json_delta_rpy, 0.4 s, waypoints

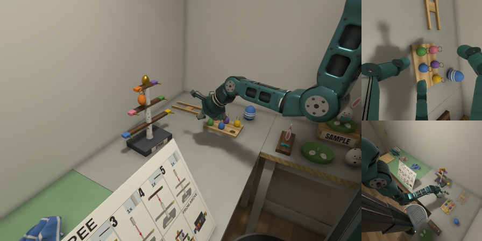R 485 -120 138, 44 -57 -69, -47 -80 37, 73, tips 0 -31 152, 62 36 153, -27 16 152. Base. Camera 52 612 617, 54 -66 -53, -77 -64 1

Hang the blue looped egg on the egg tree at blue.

{"arm": {"position": {"x": -18.6, "y": -78.8, "z": -58.6}, "rotation": {"roll": 1.9, "pitch": 0.8, "yaw": -14.6}, "grip": 0.50, "thumb": {"thumb_x": 0.0, "thumb_y": -0.1, "thumb_z": 0.0}, "index": {"index_x": -0.1, "index_y": -0.2, "index_z": -0.3}, "middle": {"middle_x": 0.3, "middle_y": 0.0, "middle_z": -0.1}}}
